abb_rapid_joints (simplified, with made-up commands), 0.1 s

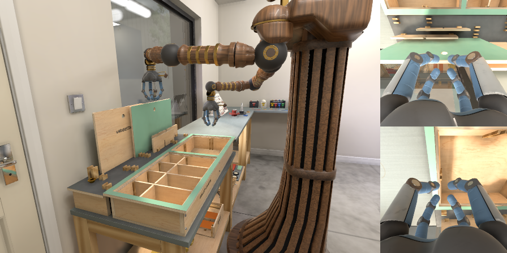R joints 78 73 -101 128 70 -92 7, 503 -355 119, 0 0 -100, 71 70 0, 35, tips 0 -28 178, 28 0 178, 0 28 179, -28 0 179. L joints 3 94 -83 53 88 -98 5, 830 -67 345, 0 0 -100, -70 71 0, 36, tips 0 28 179, 28 0 179, 0 -28 178, -27 0 179. Torso joints 399. Base. Camera 70 1174 452, 36 -91 -22, -93 -36 -3
T_ROB_R: MoveAbsJ [78.1,73.2,-101.3,127.9,69.6,-91.5,6.6], v10, fine, tool0;
T_ROB_R: g_MoveTo 35.5;
T_ROB_R: Set_thumb [0.0,-27.5,178.5];
T_ROB_R: Set_index [28.1,-0.4,178.5];
T_ROB_R: Set_middle [0.1,27.5,178.7];
T_ROB_R: Set_ring [-27.9,-0.4,179.1];
T_ROB_L: MoveAbsJ [2.8,93.6,-83.0,52.5,88.4,-97.5,4.5], v10, fine, tool0;
T_ROB_L: g_MoveTo 36.0;
T_ROB_L: Set_thumb [0.0,27.9,178.6];
T_ROB_L: Set_index [27.8,-0.3,178.9];
T_ROB_L: Set_middle [0.1,-27.8,178.5];
T_ROB_L: Set_ring [-27.3,-0.4,178.9];
Set_torso [398.7];
Set_base [0.0,0.0,0.0];

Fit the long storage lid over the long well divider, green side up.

T_ROB_R: g_MoveTo 35.3;
T_ROB_R: Set_thumb [0.0,-27.5,178.2];
T_ROB_R: Set_index [28.0,-0.3,178.5];
T_ROB_R: Set_middle [0.2,28.2,178.5];
T_ROB_R: Set_ring [-28.0,-0.7,178.5];
T_ROB_L: MoveAbsJ [3.1,92.5,-83.1,52.9,87.7,-96.8,4.6], v80, fine, tool0;
T_ROB_L: Set_thumb [0.0,27.4,178.0];
T_ROB_L: Set_index [28.0,-0.2,178.9];
T_ROB_L: Set_middle [0.6,-27.7,178.1];
T_ROB_L: Set_ring [-27.4,-0.4,178.9];
Set_base [0.2,0.0,0.0];
